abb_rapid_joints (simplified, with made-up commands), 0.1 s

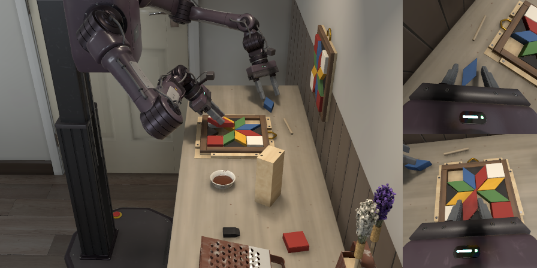R joints 47 36 -101 123 25 -85 -107, 408 -34 65, 67 1 -74, 2 -100 1, 37. L joints 44 44 -50 80 -59 -7 -135, 593 163 53, 31 -52 -80, -86 -51 0, 55. Torso joints 810. Base. Camera 432 -1502 939, -5 84 -54, 100 5 -2
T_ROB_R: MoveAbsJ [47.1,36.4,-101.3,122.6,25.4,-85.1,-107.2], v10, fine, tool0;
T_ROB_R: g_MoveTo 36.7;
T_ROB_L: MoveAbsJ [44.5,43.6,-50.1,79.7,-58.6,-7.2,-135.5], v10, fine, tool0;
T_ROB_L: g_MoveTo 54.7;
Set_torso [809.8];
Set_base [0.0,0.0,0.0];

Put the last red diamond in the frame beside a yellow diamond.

T_ROB_R: MoveAbsJ [46.8,36.6,-101.0,122.6,25.3,-84.8,-107.4], v20, fine, tool0;
T_ROB_R: g_MoveTo 26.9;
T_ROB_L: MoveAbsJ [44.4,43.5,-50.2,79.4,-58.4,-7.1,-135.7], v20, fine, tool0;
Set_base [0.1,0.1,0.0];
